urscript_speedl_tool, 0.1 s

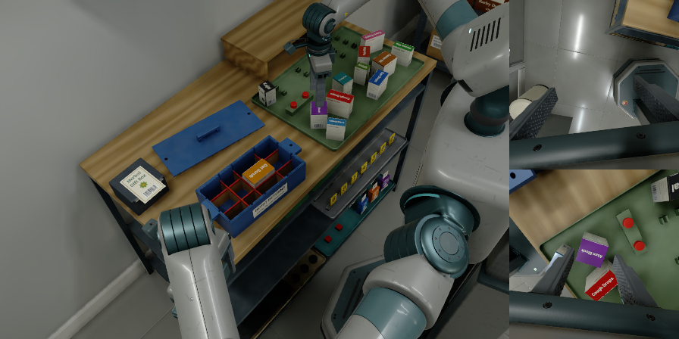R 115 961 1014, 0 100 -1, -13 1 99, 65. L -140 815 323, 0 100 0, 39 0 92, 128. Base. Camera 1087, -6 79 61, 100 8 0

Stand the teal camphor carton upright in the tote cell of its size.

speedl(in_tool([-0.173, 0.128, -0.002, 0.00, 0.00, -0.72]), a=5) # right
rq_move(125) # right
speedl(in_tool([0.000, 0.000, 0.000, 0.00, 0.00, 0.00]), a=5) # left
rq_move(0) # left
set_base([0.000, 0.000, 0.00])
